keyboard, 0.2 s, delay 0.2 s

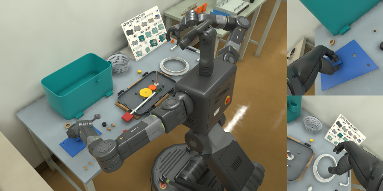R 193 864 1361, 0 100 0, -69 0 72, 58, tips 15 10 124, 24 83 125, 6 83 126, -10 40 66, -21 39 59. L -357 1128 792, 0 100 0, 77 0 -64, 9, tips 15 -34 124, 25 -57 126, 7 -58 125, -10 -40 62, -21 -39 57. Base. Camera 1848, 0 71 71, 100 0 0

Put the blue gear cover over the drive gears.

L> d1 r12 w1 x9 index 0 0 -1 ring 0 0 -1 little -1 0 -1
